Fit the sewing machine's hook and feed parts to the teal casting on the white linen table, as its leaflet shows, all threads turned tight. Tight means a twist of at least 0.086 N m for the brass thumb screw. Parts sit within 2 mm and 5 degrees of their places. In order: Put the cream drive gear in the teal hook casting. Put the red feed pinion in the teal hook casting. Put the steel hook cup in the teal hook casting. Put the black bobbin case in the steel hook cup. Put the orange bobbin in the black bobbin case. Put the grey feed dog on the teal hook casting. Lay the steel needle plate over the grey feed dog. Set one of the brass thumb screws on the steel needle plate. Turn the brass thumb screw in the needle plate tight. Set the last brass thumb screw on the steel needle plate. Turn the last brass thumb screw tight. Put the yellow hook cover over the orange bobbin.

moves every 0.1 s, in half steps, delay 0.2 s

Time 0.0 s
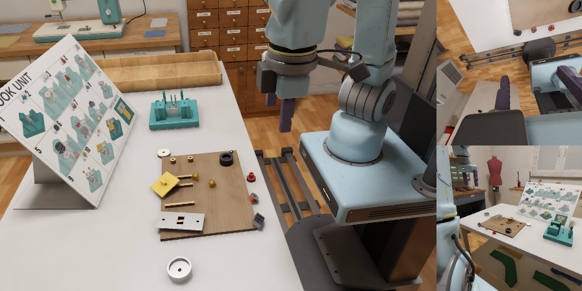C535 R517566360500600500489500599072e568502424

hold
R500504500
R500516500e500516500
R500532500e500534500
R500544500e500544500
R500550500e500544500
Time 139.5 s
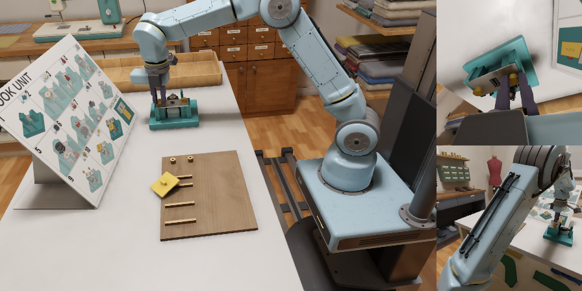C535 R451613471500600500406500533014e531545465

R496500496500604500500
R496500496500604500500
R496500498500604500500
R496500498500604500500
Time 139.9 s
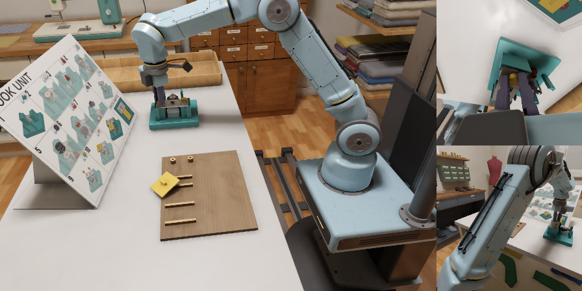C535 R450613470500600500458500591014e530545460

R496500500500606498500
R494500500500608498500
R496500502500608500500
R496500502500610500500
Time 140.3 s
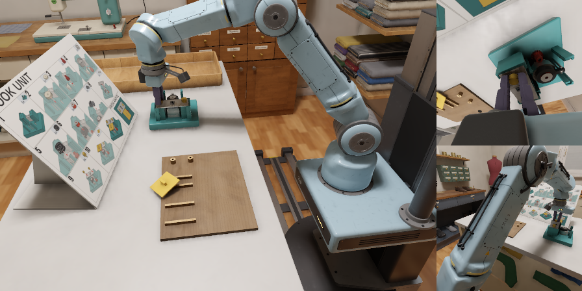C535 R449613470500600500537500593014e528546455

R496500504500610498500
R498500504500610498500
R498500506500608500500
R500500506500608500500e494504484
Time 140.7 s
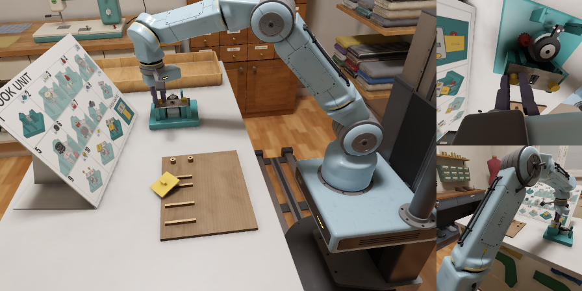C535 R448613472500600500594500535015e526548450

R502500506500608500500
R502500506500608500500
R504500504500610500500
R504500504500608502500
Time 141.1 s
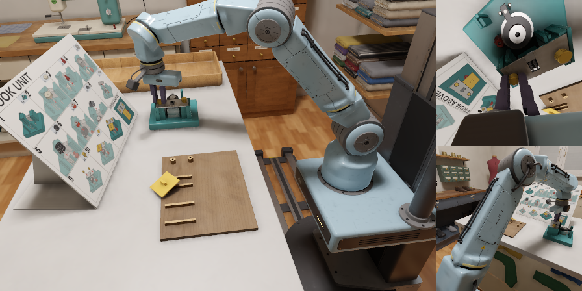C535 R448613473500600500589500454015e524549446

R506500504500608502500
R506500502500608500500
R506500500500608500500
R506500500500606500500
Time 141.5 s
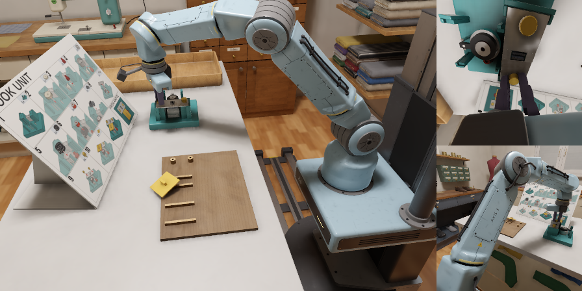C535 R449613474500600500525500403015e523550439

R504500500500586500500
R504500500500560502510
R502500502500532502509
R502500506500512500500
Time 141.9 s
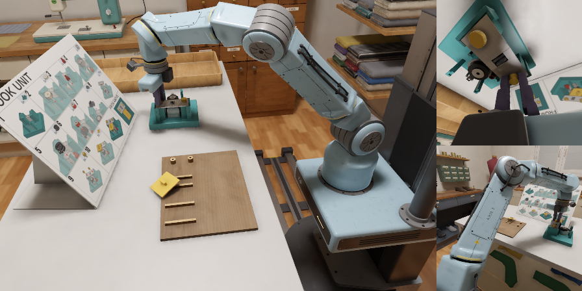C535 R450613474500600500461500408017e521552434

R502502506
hold
hold
hold
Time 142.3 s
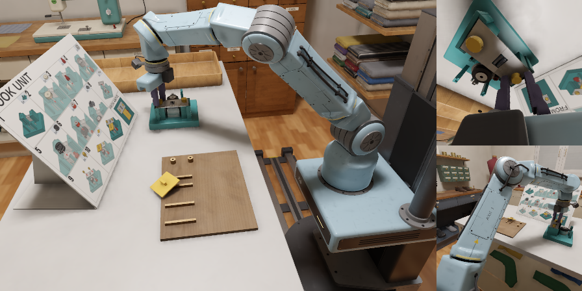C535 R451613475500600500456500410024e521553434

hold
R500500500500482500500
R498498500500458500500
R494498502500430500500
R490500502500408500500
R490500500500394500500
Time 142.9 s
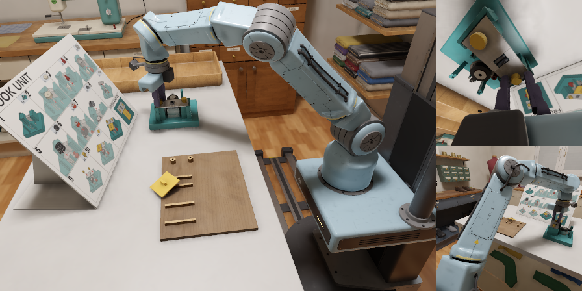C535 R450613475500600500477500403024e522551437

R490500496500392500500
R490500494500392500500
R492498494502390500500
R494498492500390500500
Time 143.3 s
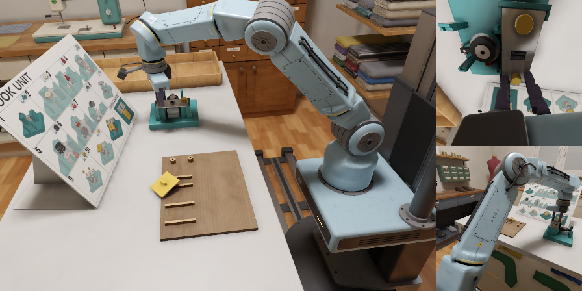C535 R448613474500600500554500416024e523550443

R496500490500392500500
R498502490500392500500
R500500490500390500500
R502500490500390500500
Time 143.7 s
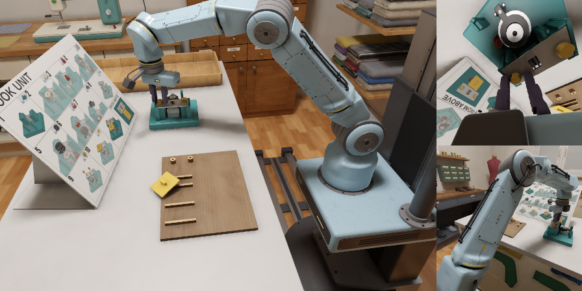C535 R447613472500600500599500484024e524548449

R504500490500392498500
R506500492502392498500
R508500494500392500500
R510498494500390500500
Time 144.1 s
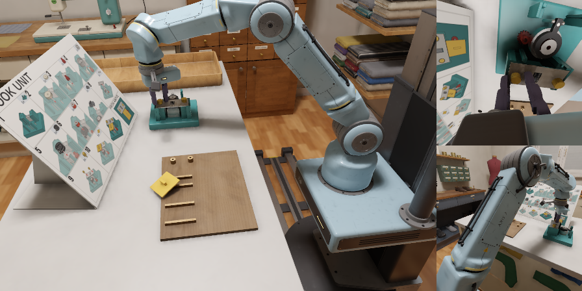C535 R447613470500600500578500563024e526547453

R510500496500392500500
R510502498500392500500
R510500502500390500500
R510498504500394500500
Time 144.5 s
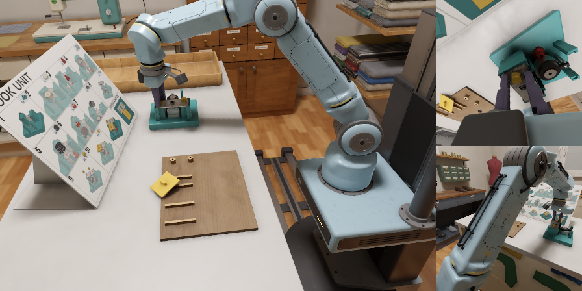C535 R449613469500600500506500600024e529545458

R510500504500396500500
R508500506500396500500
R504500508500398500500
R502500510500396498500
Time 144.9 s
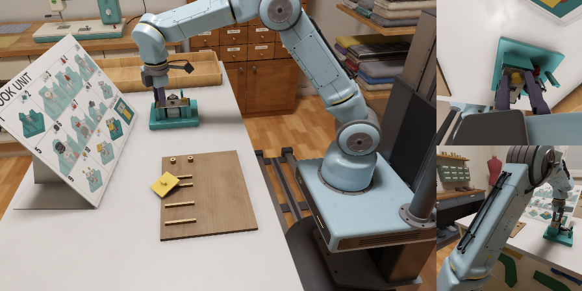C535 R451613470500600500431500573024e532544463

R500502510500398498500
R498500508500418500500
R498498504498442500484
R498500502498468500500
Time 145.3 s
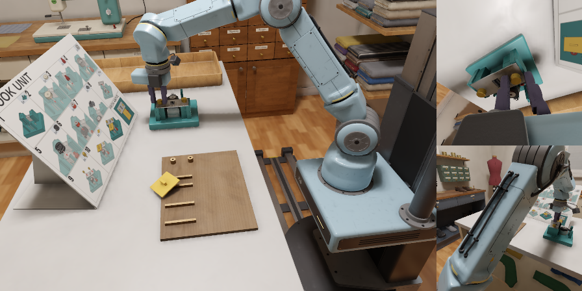C535 R452613472500600500400500505024e532545468

R498502502500488500500
hold
hold
R502500500
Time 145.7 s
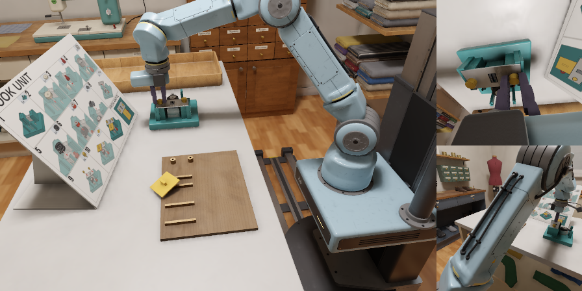C535 R451613472500600500402500483015e532546469

hold
hold
R502500500500520500500
R500500498500544500500
R500500496500572500500
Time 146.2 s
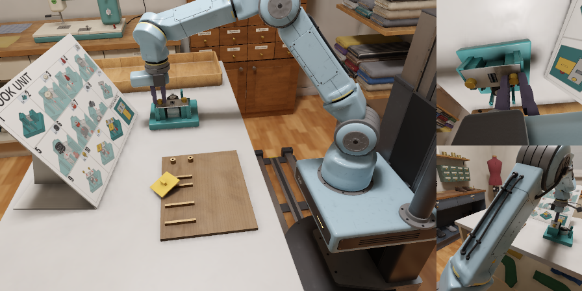C535 R451613472500600500401500485014e532546468

R500500494500594500500
R498500494500602500500
R498500494500604500500
R498500496500604500500
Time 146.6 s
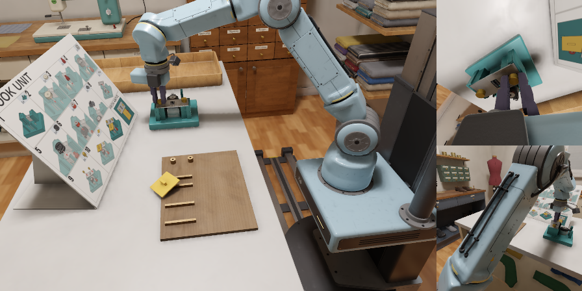C535 R451613471500600500409500542014e531545464

R496500496502604500500e496502484
R496500498502604500500
R496500498500604500500
R496500500500606500500
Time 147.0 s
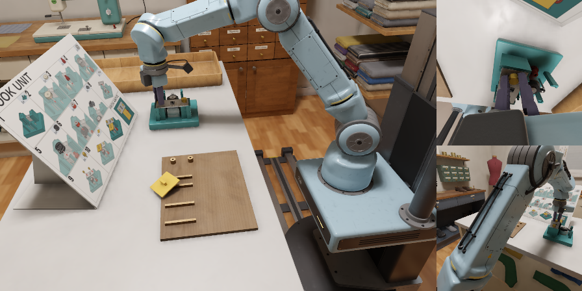C535 R450613470500600500467500594014e530545460

R496500500500610500500
R496500502500608500500
R496500502500608500500
R498500504500608500500
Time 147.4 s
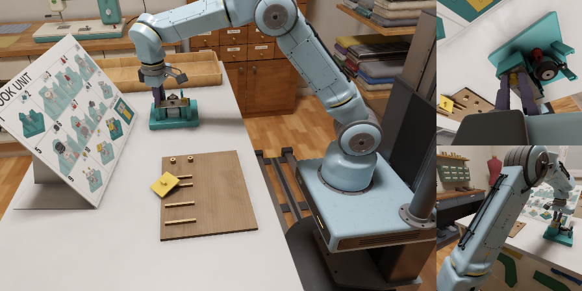C535 R448613471500600500546500589014e528546455

R498500504500608500500
R500500504498610500500
R500500504498610500500
R502500504500608500500
